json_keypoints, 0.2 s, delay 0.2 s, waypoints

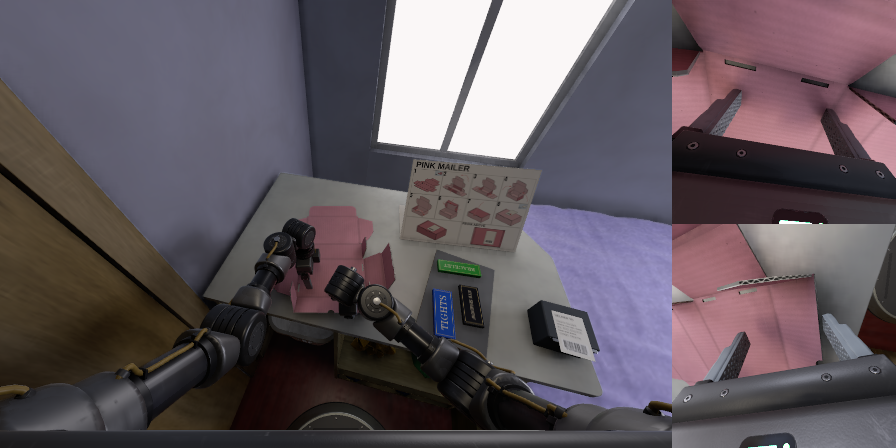R 465 -43 48, 29 -11 -95, -96 -1 -29, 91. L 578 88 15, 0 -8 -100, 100 0 0, 99. Base. Head 0 49. Camera 123 -1 780, 66 0 -75, 0 -100 0
{"right": {"points": [430.3, -29.6, 161.8, 518.3, -42.3, 64.0, 412.4, -43.8, 31.6]}, "left": {"points": [578.2, 97.8, 134.9, 638.0, 88.1, 15.4, 518.6, 88.3, 15.2]}, "base": [0.0, 0.0, 0.000], "head": [0.000, 0.851]}

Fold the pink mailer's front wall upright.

{"right": {"points": [482.5, -30.3, 164.9, 569.6, -42.4, 66.1, 463.4, -43.9, 34.8]}, "left": {"points": [575.4, 99.5, 116.0, 635.1, 88.7, -3.5, 515.3, 89.4, -3.4]}, "base": [0.0, 0.0, 0.001], "head": [0.003, 0.850]}
